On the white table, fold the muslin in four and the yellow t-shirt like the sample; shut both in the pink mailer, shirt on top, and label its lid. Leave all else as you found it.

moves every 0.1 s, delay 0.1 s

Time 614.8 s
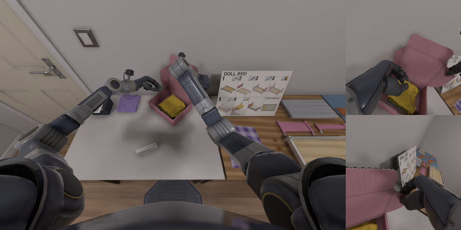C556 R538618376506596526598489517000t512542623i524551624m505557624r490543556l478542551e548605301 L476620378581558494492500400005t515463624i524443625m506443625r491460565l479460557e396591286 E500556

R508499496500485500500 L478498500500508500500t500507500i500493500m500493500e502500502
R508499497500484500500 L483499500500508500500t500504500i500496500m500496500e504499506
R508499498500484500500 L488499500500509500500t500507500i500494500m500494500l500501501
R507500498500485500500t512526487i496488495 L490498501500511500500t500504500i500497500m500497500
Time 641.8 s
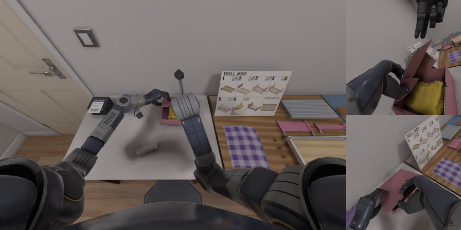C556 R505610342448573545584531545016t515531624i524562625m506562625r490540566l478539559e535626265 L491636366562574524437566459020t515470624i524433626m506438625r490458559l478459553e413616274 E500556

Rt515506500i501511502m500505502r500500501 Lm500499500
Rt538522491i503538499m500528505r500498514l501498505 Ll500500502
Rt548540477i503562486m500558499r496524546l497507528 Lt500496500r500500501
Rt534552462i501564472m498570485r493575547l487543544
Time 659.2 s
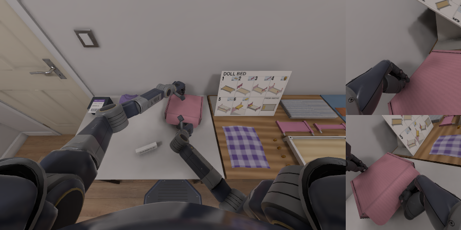C556 R513662344461564566592525530000t521544580i518545623m506544574r490540566l478539560e556631241 L516654402519594528445534423000t516447619i526450626m505458621r490458558l478459552e444593311 E500556

R502504509501501500500 Li500499500
R502503508 Lt495510502i500499500r500500501
R501502506501500500500
R501501505 Li501498501m500492505
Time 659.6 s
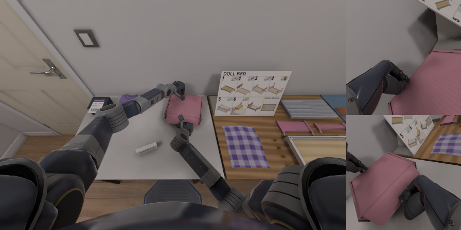C556 R513664346461563567592525530000t521544580i518544623m506544574r490540566l478539560e555631242 L516654402519594528445534423000t516448618i526451625m505459620r490458560l479460554e444593311 E500556

Ri498509503 Lt494509502i502497501
Lm499492505
Ri498510503 Li502497501
Ri498512503 Lt493509502
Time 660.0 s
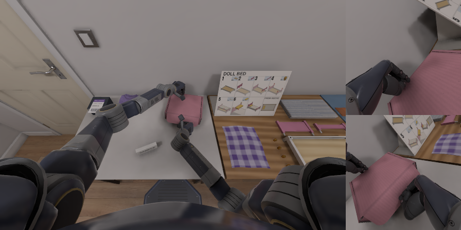C556 R514664347461563567592525531000t521544580i518544623m506544574r490540566l478539560e555631242 L516654402519594528445534423000t516449617i527451625m505460620r490458560l479460554e444593311 E500556

Ri498513504 Lt493510502i502497501
L499509497
L500510497
Ri498513503 Lm499491506
L499511497
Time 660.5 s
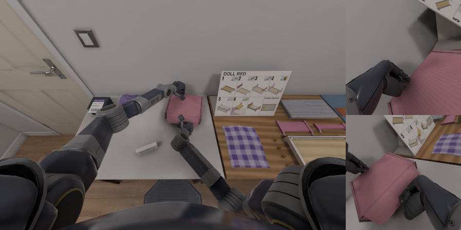C556 R513664347460562567592525531000t521544580i518546624m506544574r490540566l478539560e555631242 L516654402520594528445534423000t516450617i528450626m505460620r490458560l479460554e445593311 E500556

Ri497513503
Ri497514503
Lt494509502
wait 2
R502502504500501499500i497515504
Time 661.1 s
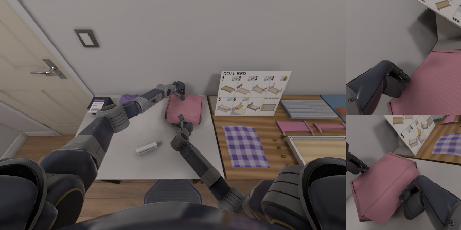C556 R513664347460562567592525531000t521544580i517546624m506544574r490540566l478539560e555631242 L516654403520594528445534423000t516451616i528450626m505460620r490458560l479460554e445593311 E500556

R503502505
R503502506501501500500
R504503507502501500500i497515504
R503503507502501500500 Lm498491507
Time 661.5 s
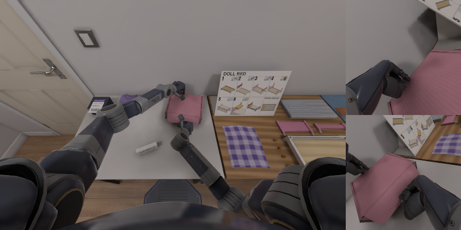C556 R514664348461562568592524531000t521544580i517548625m506544574r490540566l478539560e555631243 L516654403520594528445534423000t516452616i529449626m505460620r490458560l479460554e445593311 E500556

R503501508502502500500i498513503
R502500508i498513503 L500512496i498501499
R501498508502501500500i497518504
R502495508i498511503 Li497502499
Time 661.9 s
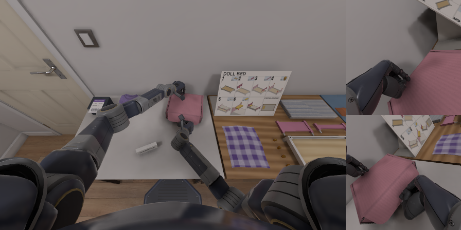C556 R515664349462560570593523530000t521544580i517551625m506544574r490540566l478539560e554631243 L516654403520594528445534424000t516452616i528448626m504459621r490458560l479460554e445593311 E500556

R502493507502500500500
R501492507i499502501 Lt495506502
R501491506 L499513495i499502500
R501491505501501500500
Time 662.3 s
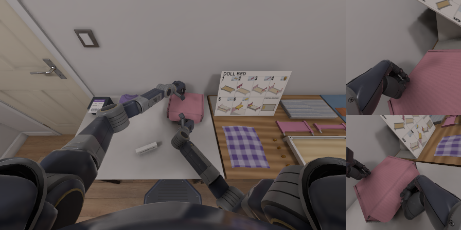C556 R515661351462559571593522531000t521544580i516555627m506544574r490540566l478539560e554631243 L516654403519594528445534424000t515454617i526449625m504455622r490458560l479460554e445593311 E500556

R501492504502501500500i499503500 L499512495
R500492504 Lt495505502
R500492504i499503501
R501491504501500500500
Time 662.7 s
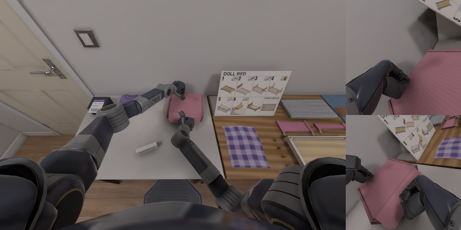C556 R515657352463558573593522530000t521544580i517551626m506544574r490540566l478539560e553631244 L516654403519594528445534424000t515454617i526450626m504456622r490458560l479460554e445593311 E500556

R501491503i499503501
R501492502i500501500
R501493502501500500500i501496499 L499511495
R501493503i501495499
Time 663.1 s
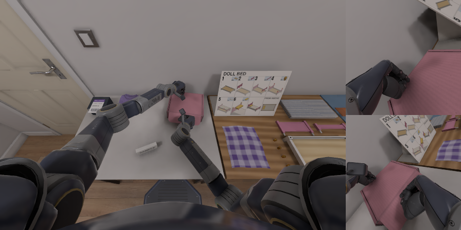C556 R516654353463557573593521530000t521544580i516552626m506544574r490540566l478539560e553631244 L516654403519594528445534424000t515454617i526450626m504456622r490458560l479460554e445593311 E500556

R500494502i500497499 Li499502500
R500496501 Lm500495504
R500498501
hold
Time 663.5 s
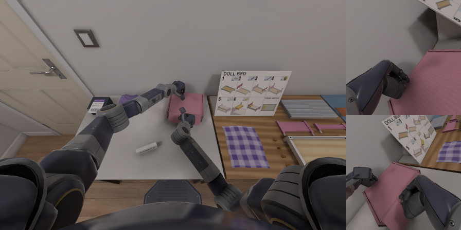C556 R516651354463557574593521531000t521544580i517548625m506544574r490540566l478539560e552631245 L516654403519594528445534424000t515454617i525450625m504456622r490458560l479460554e445593311 E500556

Li499502500
hold
hold
hold
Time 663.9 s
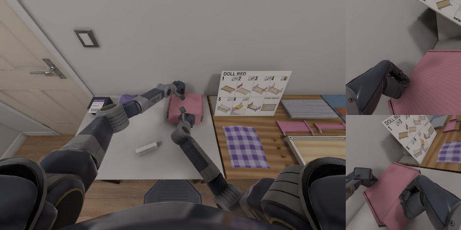C556 R516651354463557574593521531000t521544580i517548625m506544574r490540566l478539560e552631245 L516654403519594528445534424000t515455617i525451625m504456622r490458560l479460554e445593311 E500556

Lm499495504
R500500500
R500500501
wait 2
R500500500
hold
R499500499
R499501497 Li500501500
R497502493
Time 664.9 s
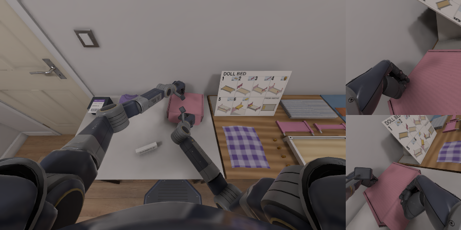C556 R515651354463557574593521531000t521544580i517548625m506544574r490540566l478539560e552631245 L516654403519594528445534424000t515455617i525451625m504456622r490458560l479460554e445593311 E500556

R495503490
R495504488
R494505487
R494506488501500500500
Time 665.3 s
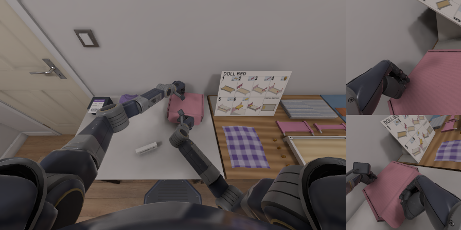C556 R514653350463557574593521531000t521544580i517548625m506544574r490540566l478539560e553631244 L516654403519594528445534424000t515455617i526450626m504456622r490458560l479460554e445593311 E500556

R494507488
R494507488
R494507487
R494508488
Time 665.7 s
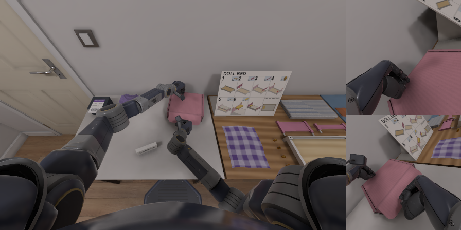C556 R511655345463556574593521531000t521544580i517548625m506544574r490540566l478539560e555631242 L516654403519594528445534424000t515455617i526450626m504456622r490458560l479460554e445593311 E500556

R494510490
R495511494
R497512497 Li499502500m499495504
R497511499
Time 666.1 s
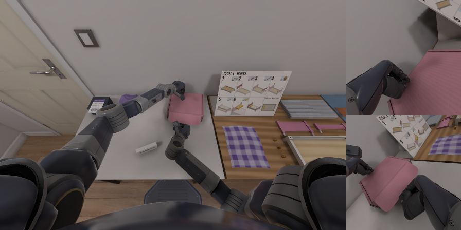C556 R508659341463556574593521531000t521544580i517548625m506544574r490540566l478539560e557631241 L516654403519594528445534424000t515455617i526450626m504455622r490458560l479460554e445593311 E500556

R498508500
R499505500
hold
hold
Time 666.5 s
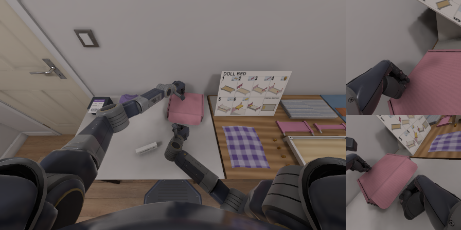C556 R508663341463556574593520531000t521544580i517548625m506544574r490540566l478539560e556631241 L516654403519594528445534424000t515455617i525451625m504456622r490458560l479460554e445593311 E500556

hold
R501501501499500500500
R501502502
R501503504
R501503505499500500500
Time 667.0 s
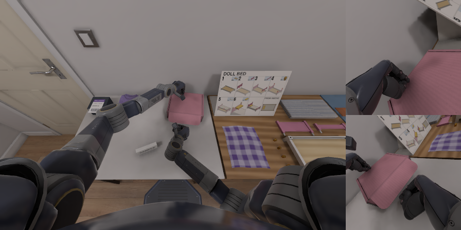C556 R508664341463557574593521531000t521544580i517548625m506544574r490540566l478539560e556631242 L516654403519594528445534424000t515455617i525451625m504456622r490458560l479460554e445593311 E500556

R502502505
R502500505
R501499505
R501498505
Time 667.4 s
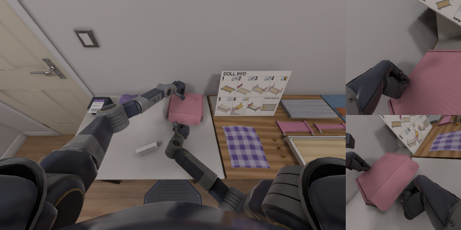C556 R508664343463557573593521531000t521544580i517548625m506544574r490540566l478539560e555631242 L516654403519594528445534424000t515455617i525451625m504456622r490458560l479460554e445593311 E500556

R501497506i500499500
R501495507
R501493508i500501501
R500492509i500503501
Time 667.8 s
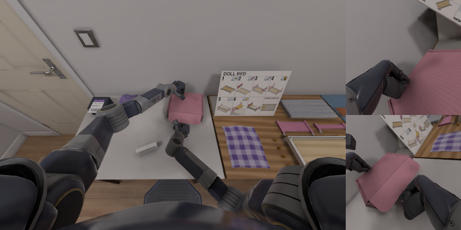C556 R509664345463558573593521530000t521544580i518546624m506544574r490540566l478539560e554631243 L516653403519594528445534424000t515455617i525451625m504455623r490458560l479460554e445593311 E500556

R500494508
R500495506i499504501
hold
L500512493
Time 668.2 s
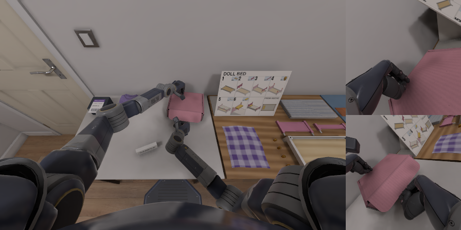C556 R509662347463558573593521530000t521544580i518546624m506544574r490540566l478539560e553631244 L516653403520594529445535424000t513457618i525452625m503452624r490458560l479460554e445593311 E500556

Ri499505502
Ri499506502 Li499500500m500500501
Ri499504501
Ri500501500 Lt499499500i500499500
